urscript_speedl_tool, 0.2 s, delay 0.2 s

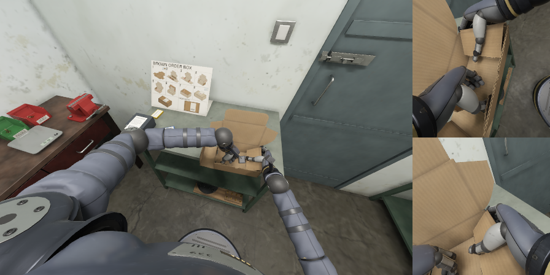R 234 594 400, -56 50 66, 76 -2 65, 81, tips 15 -1 125, 21 96 126, 4 94 125, -12 95 121, -28 96 107. L 103 608 349, -26 96 -13, -79 -29 -53, 39, tips 16 -20 124, 21 -73 125, 4 -75 126, -13 -75 122, -27 -77 109. Base. Head 15 50. Camera 1473, 0 77 64, 100 0 0

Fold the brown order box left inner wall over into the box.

speedl(in_tool([0.000, 0.000, 0.000, 0.00, 0.00, 0.00]), a=5) # right
rq_move(48) # right
set_thumb([0.000, 0.000, 0.000]) # right
set_index([0.000, -0.007, 0.001]) # right
set_middle([0.000, 0.000, 0.000]) # right
set_ring([0.000, 0.000, 0.000]) # right
set_little([0.000, 0.000, 0.000]) # right
speedl(in_tool([-0.023, -0.011, -0.001, -0.01, -0.08, 0.22]), a=5) # left
rq_move(68) # left
set_thumb([0.004, 0.076, -0.004]) # left
set_index([0.000, -0.078, -0.019]) # left
set_middle([0.004, -0.070, -0.001]) # left
set_ring([0.000, -0.065, 0.000]) # left
set_little([0.000, -0.062, 0.000]) # left
set_base([0.000, 0.000, 0.00])
set_head([0.00, 0.00])
